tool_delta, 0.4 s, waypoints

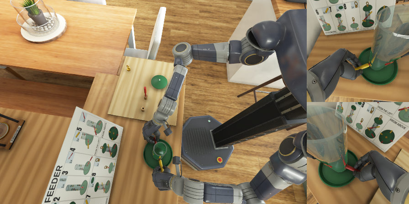R 27 791 147, 28 91 -31, -95 21 -25, 7, tips 16 35 125, 21 56 125, 4 58 126, -12 51 122, -28 53 109. L 60 789 11, 10 90 41, 95 -21 22, 8, tips 15 -34 124, 21 -57 125, 4 -58 125, -12 -52 122, -28 -54 109. Base. Camera 829, 2 91 42, 100 -3 0

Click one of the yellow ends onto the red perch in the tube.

R503501502500500500493t502515495i499493498m500495497r500500500l500500500 L504501503501501496492t502486496i499508498m500504498r500500500l500499500 B500500500
